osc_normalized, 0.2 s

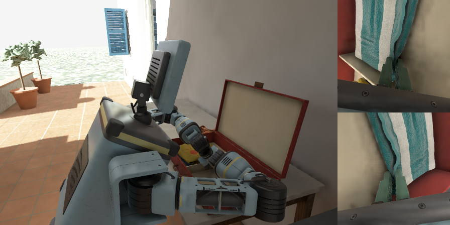R 541 -84 836, 58 -1 -82, 82 0 58, 9. L 542 93 836, 58 -2 -82, -82 2 -58, 8. Base. Camera -29 -755 1480, 32 90 -31, 94 -34 -3

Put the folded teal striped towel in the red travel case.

[-0.009, -0.003, 0.006, 0.007, 0.016, -0.001, 0.57, -0.005, 0.003, 0.006, -0.005, 0.020, 0.000, 0.59, 0.000, 0.000, 0.000]
